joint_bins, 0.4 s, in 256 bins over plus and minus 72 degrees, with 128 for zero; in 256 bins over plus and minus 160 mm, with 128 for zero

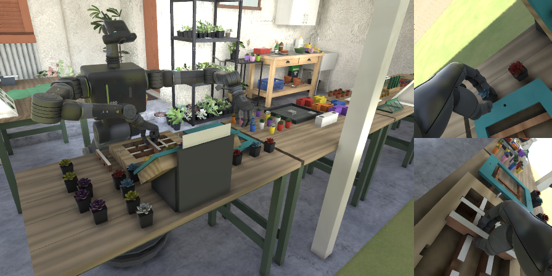R joints 99 28 -106 126 76 -37 12, 297 54 56, 0 7 -100, -2 100 7, 9, tips 15 31 125, 23 55 124, 6 55 125, -10 43 56, -22 41 51. L joints 100 72 -86 94 77 -64 25, 551 418 164, 0 0 -100, -100 0 0, 25, tips 15 -27 124, 24 -66 125, 7 -67 125, -10 -40 66, -22 -39 60. Torso joints 229. Base. Camera 1403 -456 627, -72 56 -41, 60 80 3

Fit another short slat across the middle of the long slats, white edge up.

123 137 128 132 122 137 125 0 128 129 128 129 129 128 128 129 128 128 128 128 128 128 128 128 128 128 128 128 128 128 66 128 128 128 128 128 128 128 128 128 128 128 128 128 128 128 128 128 128 128
